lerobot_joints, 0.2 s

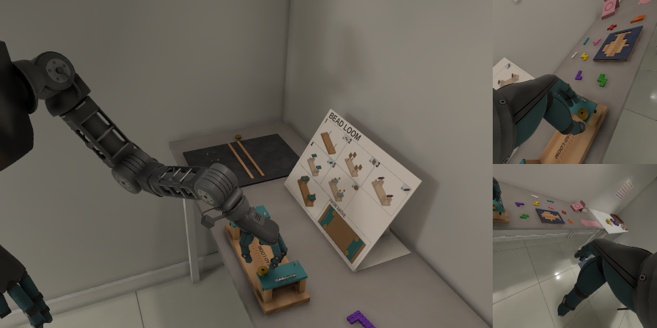R joints 45 42 -39 138 40 -110 60, 433 -155 298, 0 0 -100, 100 0 0, 96, tips 15 -12 123, 24 105 124, 6 106 125, -10 40 66. L joints 27 14 -12 91 0 -82 30, 643 276 125, 2 0 -100, -94 -34 -2, 42, tips 15 -18 125, 24 -75 126, 7 -75 125, -10 -40 66. Torso joints 410. Base. Camera 971 -333 866, -43 71 -56, 85 52 0
{"right_j1.pos": 45.3, "right_j2.pos": 42.3, "right_j3.pos": -39.1, "right_j4.pos": 138.1, "right_j5.pos": 40.2, "right_j6.pos": -109.8, "right_j7.pos": 59.7, "right_grip.pos": 100, "right_thumb_x.pos": 15.0, "right_thumb_y.pos": -12.3, "right_thumb_z.pos": 123.0, "right_index_x.pos": 23.7, "right_index_y.pos": 105.4, "right_index_z.pos": 124.3, "right_middle_x.pos": 6.1, "right_middle_y.pos": 106.3, "right_middle_z.pos": 125.3, "right_ring_x.pos": -10.2, "right_ring_y.pos": 40.0, "right_ring_z.pos": 66.4, "left_j1.pos": 27.1, "left_j2.pos": 14.0, "left_j3.pos": -11.9, "left_j4.pos": 91.4, "left_j5.pos": 0.2, "left_j6.pos": -82.2, "left_j7.pos": 30.1, "left_grip.pos": 44, "left_thumb_x.pos": 14.7, "left_thumb_y.pos": -18.1, "left_thumb_z.pos": 124.8, "left_index_x.pos": 23.6, "left_index_y.pos": -75.1, "left_index_z.pos": 125.7, "left_middle_x.pos": 6.6, "left_middle_y.pos": -75.0, "left_middle_z.pos": 125.2, "left_ring_x.pos": -9.9, "left_ring_y.pos": -40.0, "left_ring_z.pos": 65.8, "t1.pos": 409.9, "forward.pos": 0.0, "left.pos": 0.0, "turn_left.pos": 0.0}

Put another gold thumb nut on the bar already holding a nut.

{"right_j1.pos": 45.3, "right_j2.pos": 42.3, "right_j3.pos": -39.1, "right_j4.pos": 138.2, "right_j5.pos": 40.2, "right_j6.pos": -109.8, "right_j7.pos": 59.7, "right_grip.pos": 100, "right_thumb_x.pos": 14.9, "right_thumb_y.pos": -12.0, "right_thumb_z.pos": 123.1, "right_index_x.pos": 23.1, "right_index_y.pos": 105.6, "right_index_z.pos": 124.3, "right_middle_x.pos": 5.9, "right_middle_y.pos": 106.3, "right_middle_z.pos": 125.3, "right_ring_x.pos": -10.2, "right_ring_y.pos": 40.0, "right_ring_z.pos": 66.3, "left_j1.pos": 20.5, "left_j2.pos": 17.9, "left_j3.pos": -8.7, "left_j4.pos": 102.0, "left_j5.pos": 6.2, "left_j6.pos": -84.9, "left_j7.pos": 25.0, "left_grip.pos": 44, "left_thumb_x.pos": 14.8, "left_thumb_y.pos": -17.3, "left_thumb_z.pos": 124.9, "left_index_x.pos": 23.7, "left_index_y.pos": -75.1, "left_index_z.pos": 125.7, "left_middle_x.pos": 6.6, "left_middle_y.pos": -74.9, "left_middle_z.pos": 125.2, "left_ring_x.pos": -9.9, "left_ring_y.pos": -40.2, "left_ring_z.pos": 65.4, "t1.pos": 409.8, "forward.pos": 0.0, "left.pos": 0.0, "turn_left.pos": 0.0}
